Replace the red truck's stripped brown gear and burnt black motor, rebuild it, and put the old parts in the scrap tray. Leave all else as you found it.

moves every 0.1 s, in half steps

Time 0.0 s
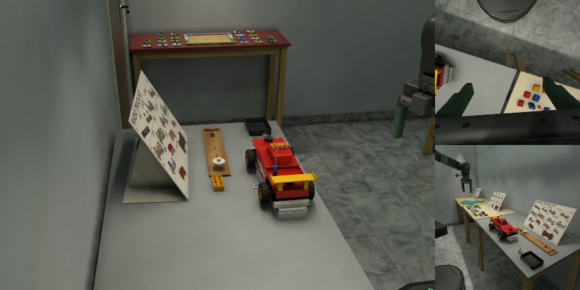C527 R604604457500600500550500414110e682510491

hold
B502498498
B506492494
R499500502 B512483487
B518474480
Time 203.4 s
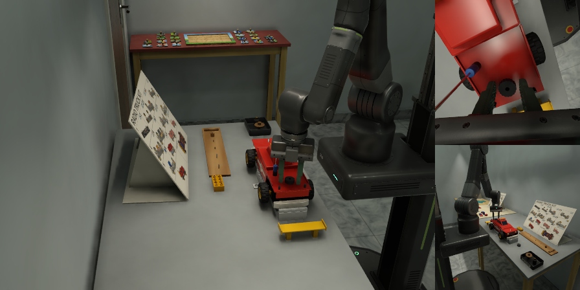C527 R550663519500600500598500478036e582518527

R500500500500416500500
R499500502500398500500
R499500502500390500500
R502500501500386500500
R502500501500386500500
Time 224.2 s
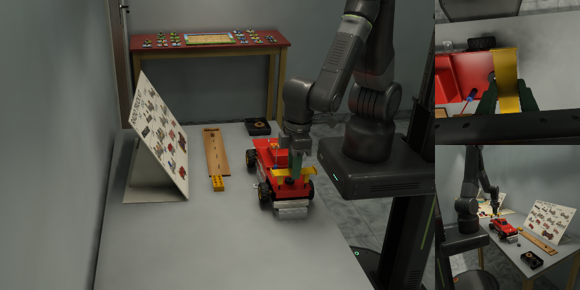C527 R551653513500600500512500401031e592514533

hold
hold
hold
R499506502
R499514502
R499516502
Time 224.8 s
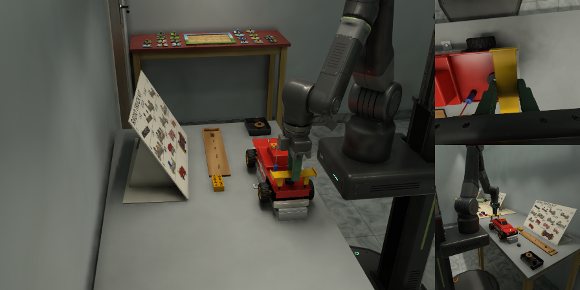C527 R551655513500600500512500401031e590515532

R500514500
R500512500
R500512500
hold
hold
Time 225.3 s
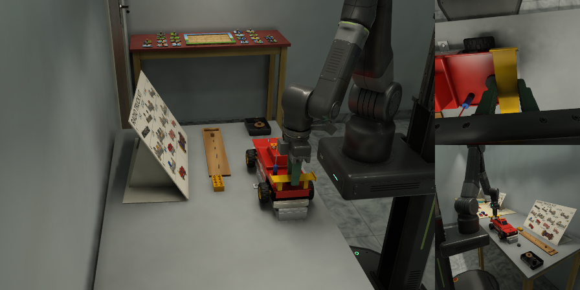C527 R550658512500600500511500401031e588516529

hold
R501506503
R501510503
R501516503
R501520503
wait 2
R499512502
R499506502
R499502502
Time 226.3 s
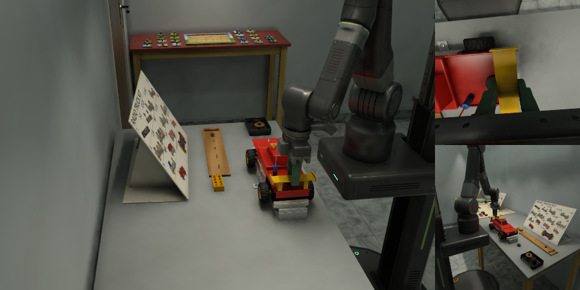C527 R551658513500600500512500401031e587516529

R499500502
hold
R500498500
hold
hold
R499498502500502500517
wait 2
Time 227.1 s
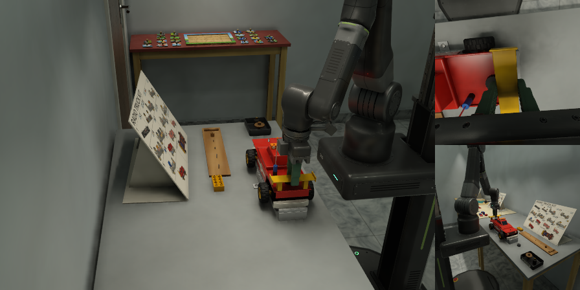C527 R550658513500600501511501401031e588516529

R502500501
hold
hold
R499486502
R499462502
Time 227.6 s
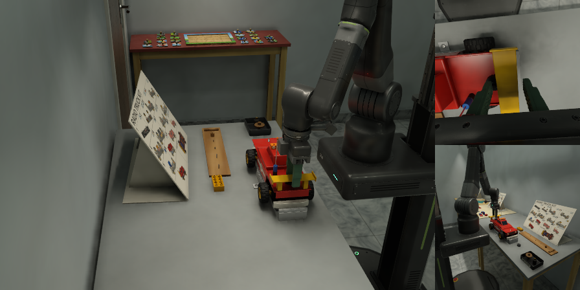C527 R551658513500600501511501401048e588516530

R501432503498498499500
R504408506
R510416534500486500494
R519454579502464501500
R512492611500448500500
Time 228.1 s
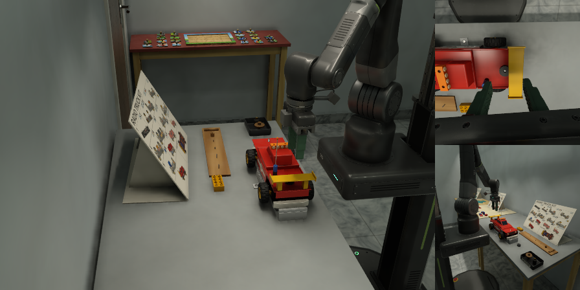C527 R552639520500600500523500403048e605510548

R489508622500442500500
R473514623502442501500
R472514625502442501500
R481516624502444501500
R492516625504446502500
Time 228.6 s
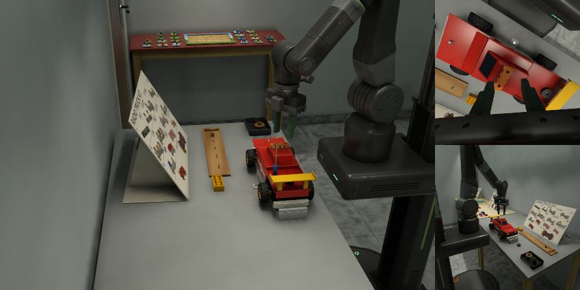C527 R548642552500600498569498428042e603509554

R503524624504446502500
R513536622504444500500
R509544618503444499500
R493548615502442501500
R475554610502444501500
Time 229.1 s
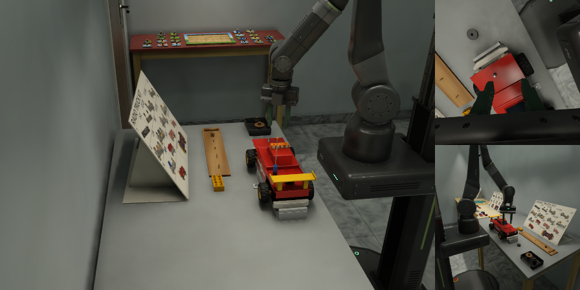C527 R549651584500600498596499470042e588512562

R463564602504450502500
R459576589504456502500
R459586574502464501500
R469584554502472501500
R481572535502482501500
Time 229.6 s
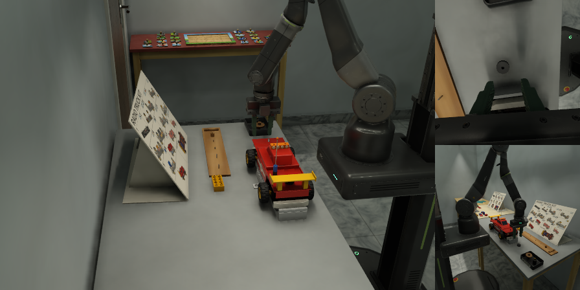C527 R540669604500600499600500505042e560526580

R488548519502490501500
hold
R500504500
R504500497502500501500
hold
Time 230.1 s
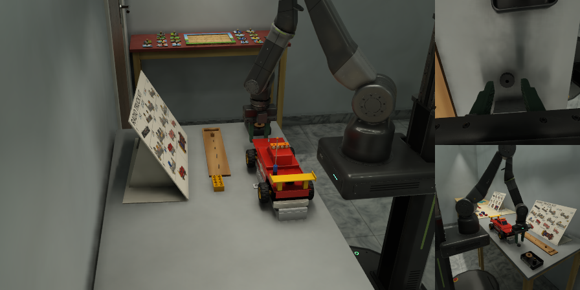C527 R537677608500600499599500512042e554531583

hold
R500518496
R501536494
R500538496
R501526498500500500479
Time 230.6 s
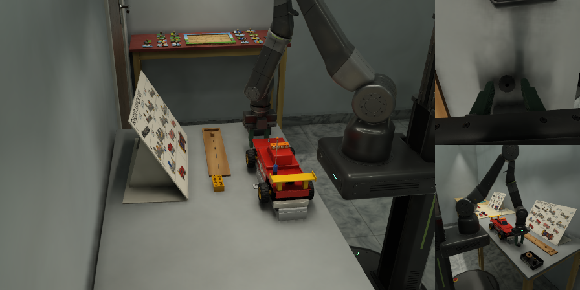C527 R537683607500600500599500512042e549535585

R501514498
R503506499
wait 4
R501500498
hold
hold
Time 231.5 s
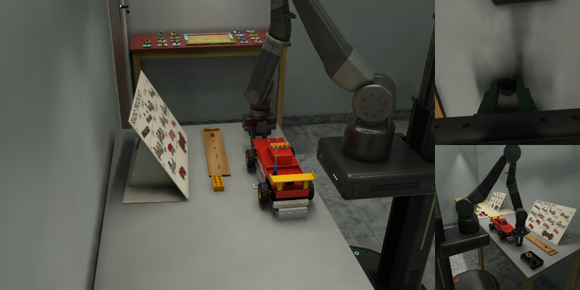C527 R537685607500600500599500512027e547537585

R503474495500496500500
R504444488500486500500
R508420475500470500500
R510410461500454500500
R513406451500440500500
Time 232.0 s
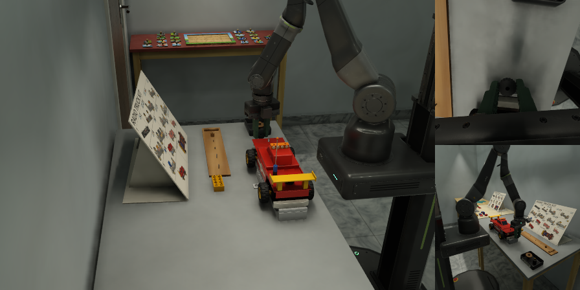C527 R539668601500600500593500537027e561525577

R514406444500432500500
R516412436500424500500
R516424432498418499500
R515452438498424499500
R510480452498440499500
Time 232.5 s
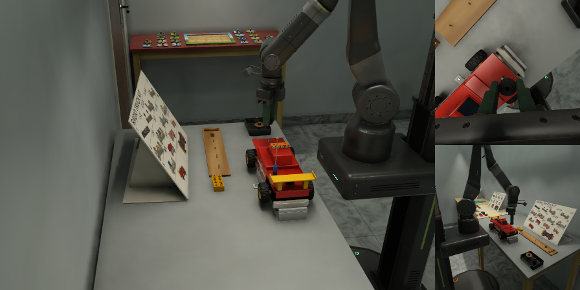C527 R542649585500600500548500587027e586513563

R507506472498466499500
R503518490500486500500
R499516497
R500508500
R500502500
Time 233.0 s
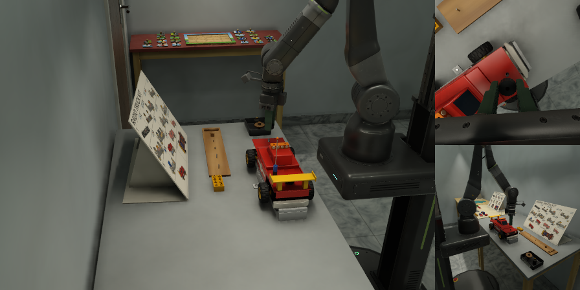C527 R543652583500600500539500592027e584513561

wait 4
R501500498
hold
hold
hold
R501510498
R503524499
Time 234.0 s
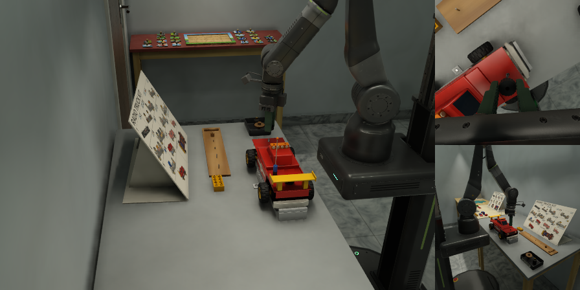C527 R543654582500600500539500592027e583513561

R502534501
R500536500
R500528500
R500518500
R500514500
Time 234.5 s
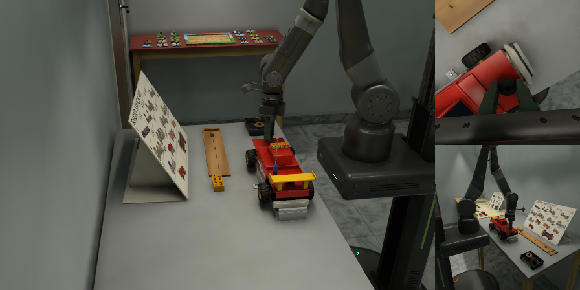C527 R543661582500600500539500592027e573517563

R501512498
hold
hold
R502500501500528500500
R502500501500558500500
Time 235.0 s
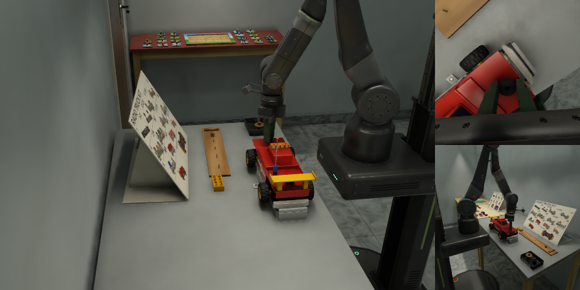C527 R543662582500600500551500586027e571518563

R502500501500584500500
R501500498500602500500
R501500498500612500500
R501500498500614500500
R500500500500614500500
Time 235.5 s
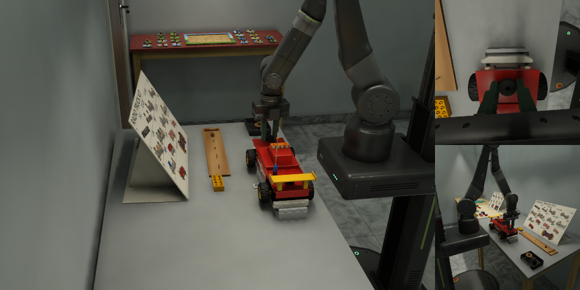C527 R543662582500600500600500508027e571518563

R500500500500612500500
R500500500500612500500
R500500500500614500500
R500500500500614500500
R500500500500612500500
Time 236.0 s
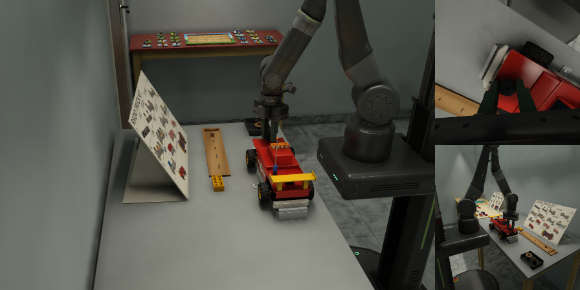C527 R543662582500600500557500418027e571518563

R500500500500612500500
R500500500500614500500
R500500500500614500500
R500500500500612500500
R500500500500612500500
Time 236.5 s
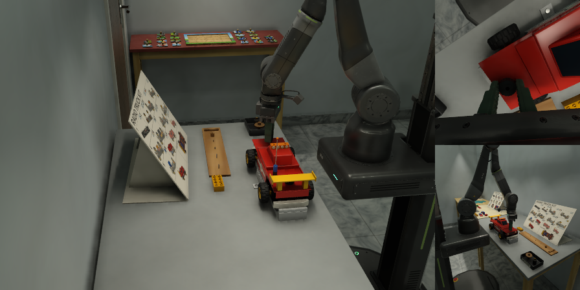C527 R543662582500600500458500409027e571518563

R500500500500614500500
R500500500500614500500
R502500501500614500500
R502500501500612500500
R502500501500612500500
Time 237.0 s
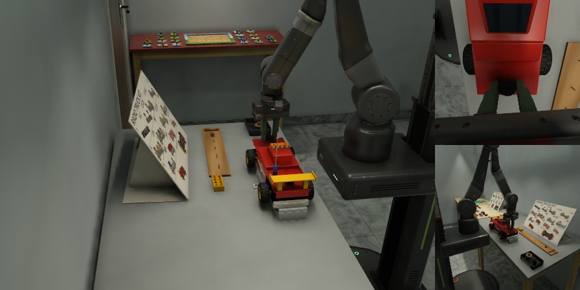C527 R543662582500600500401500490027e571518563

R502500501500614500500
R502500501500614500500
R502500501500614500500
R502500501500614500500
R502500501500612500500
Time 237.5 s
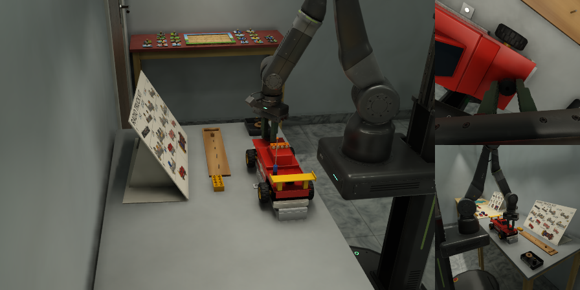C527 R543662582500600500441500581027e571518563

R502500501500606500510
R503500499500572500507
hold
R503500499500482500500
R500500500500446500500
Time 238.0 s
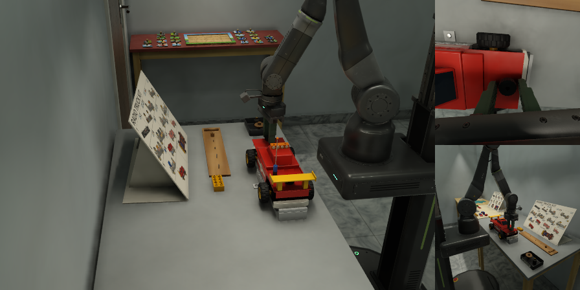C527 R543663582500600500468500595034e571518563

R500500500500416500500
R502500501500398500500
R503500499500392500500
R501500498500390500500
R501498498500388500500
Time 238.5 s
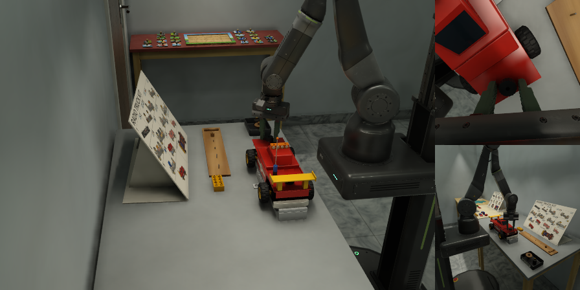C527 R543663582500600500408500540034e571518563

R500498500500388500500
R502500501500390500500
R502500501500390500500
R501500498500388500500
R501498498500388500500
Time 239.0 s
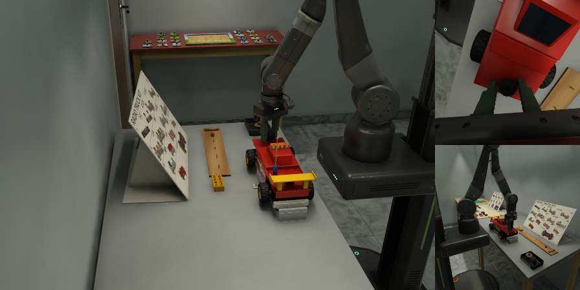C527 R543663582500600500425500434034e571518563

R500498500501388498500
R502500501500390500500
R501500498500390500500
R501500498500388500500
R500498500500388500500
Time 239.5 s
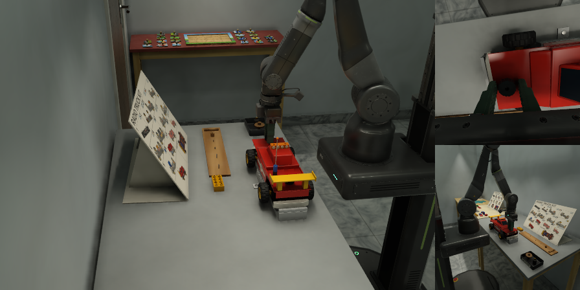C527 R543663582500600500517500402034e571518563

R502500501500390500500
R502500501500390500500
R501500498500388500500
R500498500500388500500
R500498500500388500500
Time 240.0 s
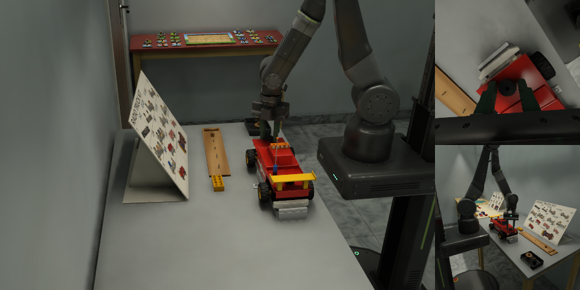C527 R543663582501600500589499454034e571518563

R500500500499390502500
R501500498499390502500
R503498499500388500500
R502498501502388501500
R500500500500390500500
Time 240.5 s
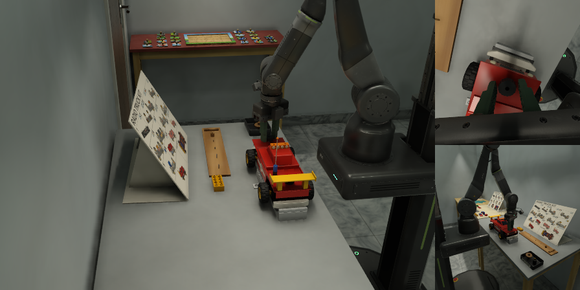C527 R543663582500600500580500560034e571518563

R501500498500396500488
R501500498500430500500
R502498501500468500500
hold
hold
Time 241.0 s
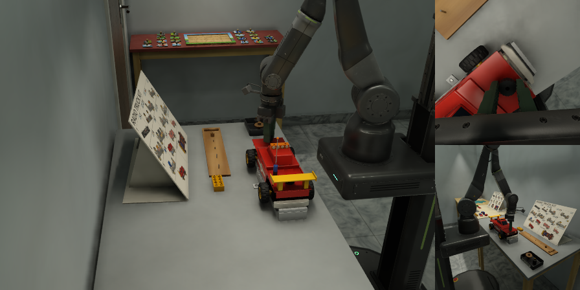C527 R543663582500600500547500588027e571518563

hold
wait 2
R501500498500526500500
R501500498500556500500
R501500498500584500500
R502500501500602500500
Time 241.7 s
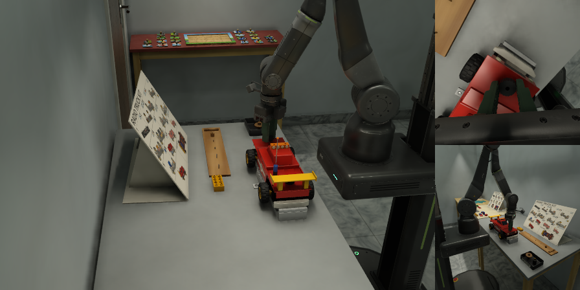C527 R543663582500600500576500565027e571518563

R502500501500610500500
R502500501500610500500
R502500501502610501500
R503500499502612501500
R503500499500612500500
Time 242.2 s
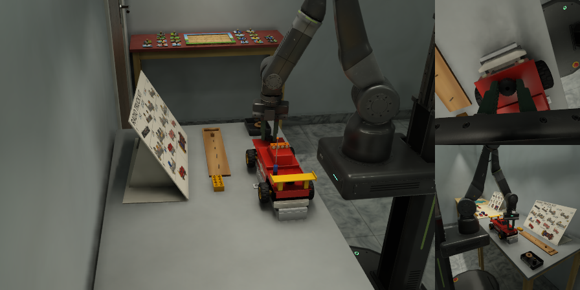C527 R543663582500600500595500470027e571518563

R503500499500612500500
R503500499500612500500
R503500499500610500500
R503500499500610500500
R503500499500612500500
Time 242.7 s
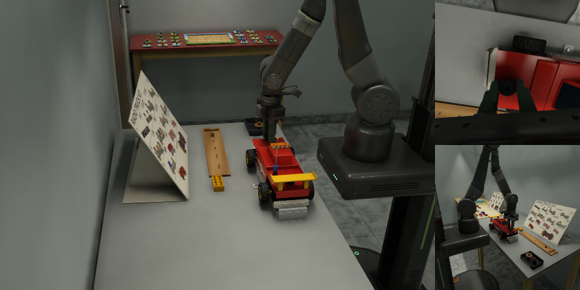C527 R543663582500600500525500403027e571518563

R503500499500612500500
R503500499500612500500
R503500499500612500500
R503500499500612500500
R503500499500610500500
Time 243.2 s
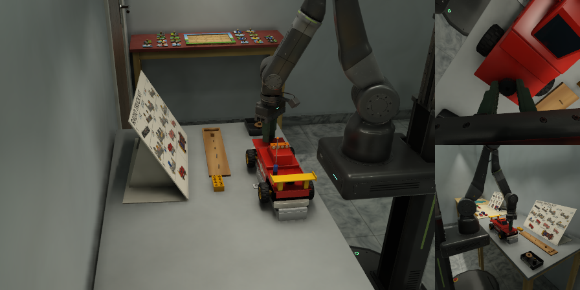C527 R543663582500600500429500429027e571518563

R503500499500610500500
R503500499500612500500
R503500499500612500500
R501500498500612500500
R501500498500612500500
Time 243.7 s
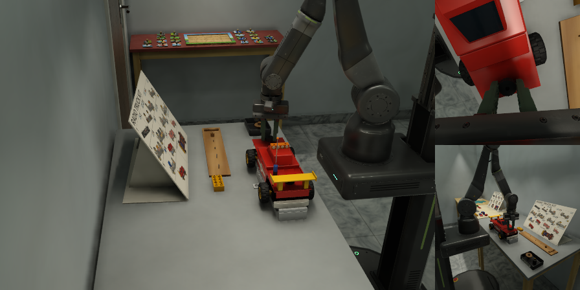C527 R543663582500600500403500523027e571518563

R501500498500612500500
R503500499500610500500
R503500499500610500500
R503500499500604500510
R501500498500570500507
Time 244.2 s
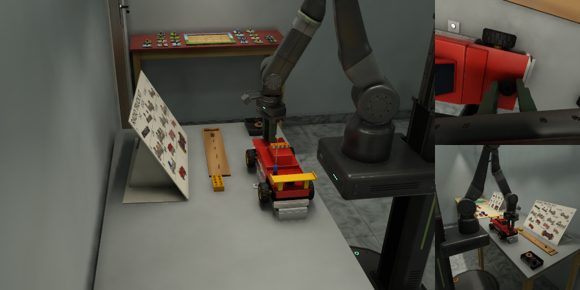C527 R543663582500600500467500594027e571518563

hold
R500500500500482500500
R502500501500448500500
R502498501500418500500
R500498500500398500500
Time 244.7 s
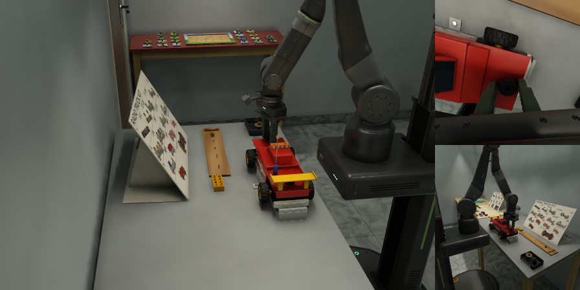C527 R543663582500600500447500585034e571518563

R500500500500390500500
R501500498500390500500
R501500498500390500500
R501498498500388500500
R502498501500388500500
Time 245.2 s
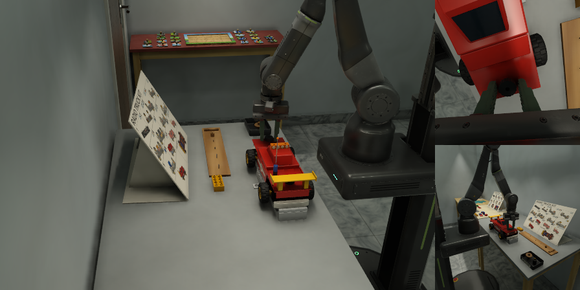C527 R543663582500600500400500500034e570518563

R502500501500388500500
R502500501500390500500
R501500498500390500500
R501498498500388500500
R500500500500388500500
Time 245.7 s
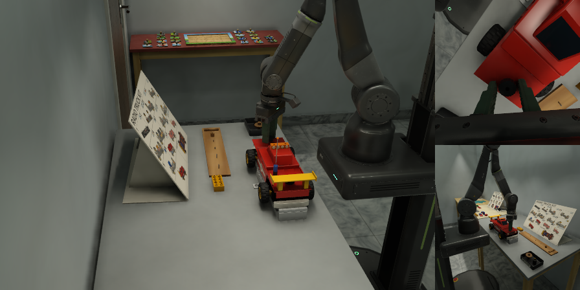C527 R543663582500600500448500414034e571518563

R502500501500390500500
R502500501500390500500
R501498498500388500500
R501498498500388500500
R501500498500388500500
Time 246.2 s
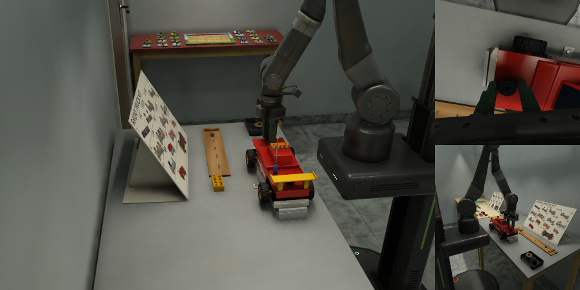C527 R543663582500600500546500411034e571518563

R502500501500390500500
R500500500500390500500
R500498500500388500500
R500498500500388500500
R502498501500390500500
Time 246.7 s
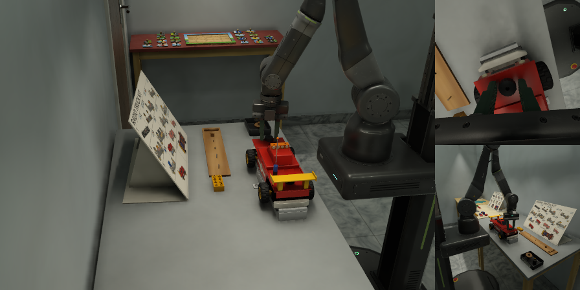C527 R543663582500600500599500483034e570518563

R503500499500390500500
R501500498499388502500
R500500500499388502500
R500500500500396500488
R501500498500430500500
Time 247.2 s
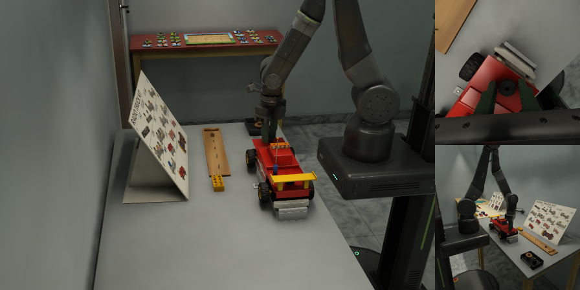C527 R543663582500600500566500575034e570518563

R501498498500468500500
R502498501
hold
hold
hold
hold
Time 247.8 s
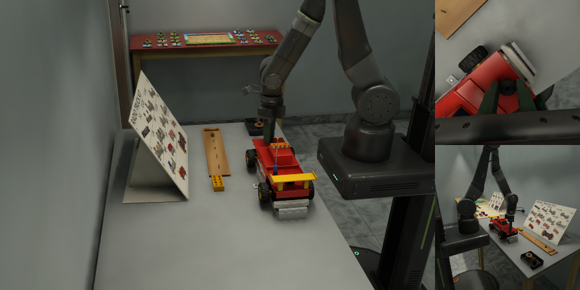C527 R543663582500600500547500588026e570518563

R502500501500526500500
R502500501500558500500
R500500500500584500500
R500500500500602500500
R500500500502610501500
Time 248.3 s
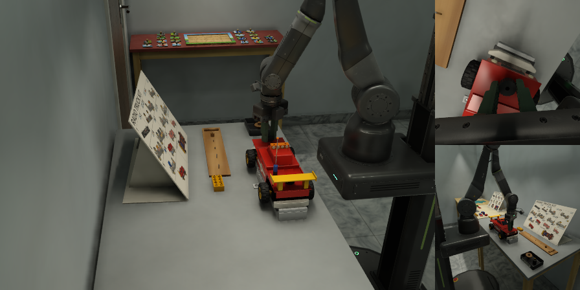C527 R543663582500600500587500549026e570518563

R502500501502610501500
R502500501500610500500
R502500501500612500500
R502500501500612500500
R502500501500612500500
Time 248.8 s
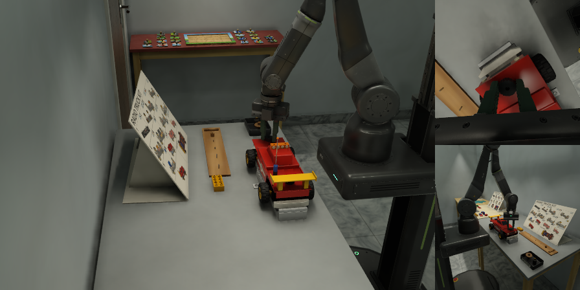C527 R543663582500600500592500460026e570518563

R503500499500612500500
R503500499500610500500
R503500499500610500500
R503500499500612500500
R503500499500612500500
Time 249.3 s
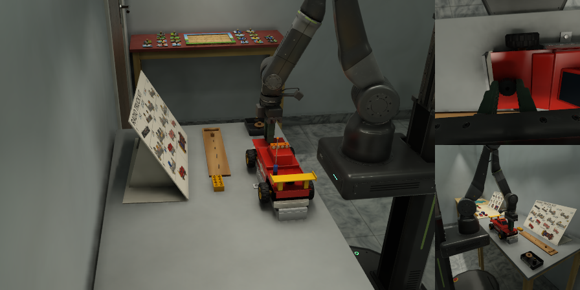C527 R543663582500600500504500400026e570518563

R503500499500612500500
R503500499500612500500
R503500499500610500500
R503500499500610500500
R503500499500612500500
